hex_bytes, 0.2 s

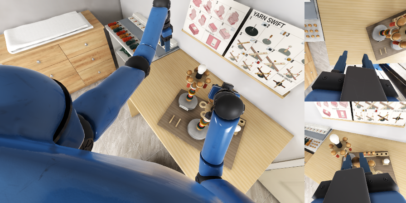R 302 463 355, 35 58 74, 90 0 -43, 27. L 77 483 689, 16 99 7, 39 0 -92, 48. Base. Camera 874, 0 85 53, 100 0 0

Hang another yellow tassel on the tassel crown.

6E96F57C17A080A826FF18008008008008008007D5800800800
